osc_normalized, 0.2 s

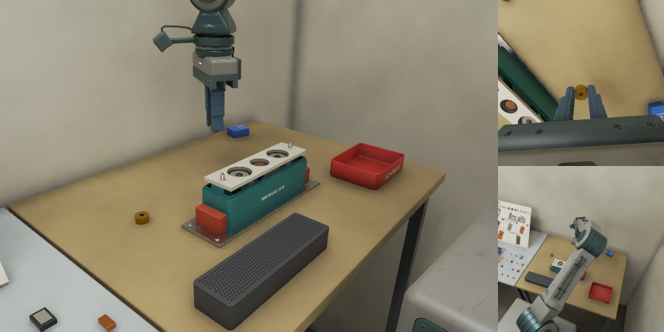R 618 51 905, 0 0 -100, 93 -38 0, 20. Camera 70 514 1138, 64 -65 -41, -70 -71 2

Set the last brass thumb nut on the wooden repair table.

[0.096, 0.043, -0.186, 0.000, -0.008, -0.328, 0.79]
